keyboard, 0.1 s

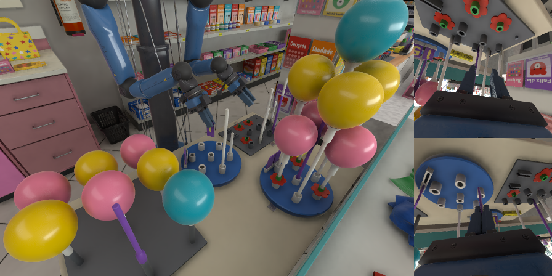R 18 422 635, 48 82 -30, 53 0 85, 6. L 213 407 805, 70 64 -32, 42 0 91, 34. Base. Camera 1314, 1 62 79, 100 -1 0

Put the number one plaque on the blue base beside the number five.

R> a7 r1 s5 e4 x6 L> a5 f19 w9 q1
